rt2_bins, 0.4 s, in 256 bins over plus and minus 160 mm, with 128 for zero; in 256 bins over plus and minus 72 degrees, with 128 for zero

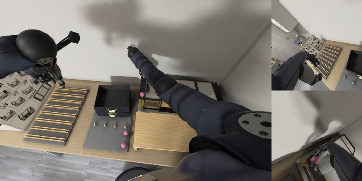R 665 -360 204, 0 10 -99, -2 -99 -10, 22, tips 15 27 124, 24 65 126, 6 64 126, -10 43 56, -22 42 51. L 530 100 475, 0 1 -100, -87 -50 0, 29, tips 15 -25 124, 24 -68 125, 7 -69 125, -10 -40 66, -21 -39 60. Base. Head -25 52. Camera 118 -33 826, 56 -26 -79, -43 -90 0

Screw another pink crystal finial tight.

0 128 128 128 128 128 182 157 128 123 128 128 135 128 128 136 128 128 128 129 127 127 130 128 128 128 128 128 128 178 128 128 128 128 128 128 128 128 128 128 128 128 128 128 128 128 128 128 128 128
